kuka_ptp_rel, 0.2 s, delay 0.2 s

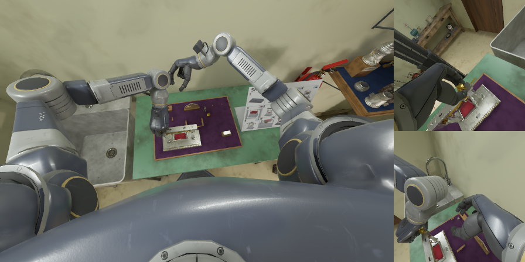R joints 32 59 -68 81 91 -65 8, 502 15 378, -41 49 -77, 77 64 0, 40, tips 15 19 124, 24 74 125, 6 75 125, -10 40 66, -21 39 60. L joints 22 77 -106 81 105 -99 -136, 363 122 251, 0 1 -100, 96 -29 0, 14, tips 19 -32 124, 24 -61 126, 5 -61 125, -10 -43 56, -22 -41 51. Torso joints 807. Base. Head -9 67. Camera 93 -9 823, 38 -6 -92, -15 -99 0

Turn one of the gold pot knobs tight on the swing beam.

R: PTP_REL {A1 0.05, A2 -0.02, A3 0.02, A4 -0.04, A5 0.05, A6 -0.04, A7 -0.09}
R: GRIP(40.2)
L: PTP_REL {A1 1.03, A2 -0.43, A3 0.71, A4 -0.31, A5 0.75, A6 0.37, A7 1.60}
L: GRIP(0.1)
L: SET_thumb({thumb_x -1.7, thumb_y 0.4, thumb_z 1.0})
